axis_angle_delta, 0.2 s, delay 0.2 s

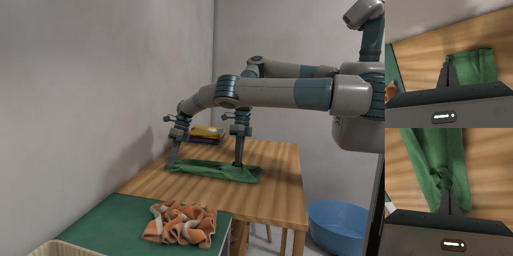R 488 -47 804, 0 24 -97, -34 -91 -23, 3. L 775 31 782, 18 30 -94, 0 -95 -30, 2. Base. Camera 333 1152 1254, 28 -93 -24, -96 -30 1

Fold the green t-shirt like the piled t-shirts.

right position: 0.0 -0.8 -0.1; gripper: 0.5
left position: 0.0 -0.1 0.2; rotation: -0.95 -0.32 0.01 0.9; gripper: 0.0
base: 0.0 0.0 0.0
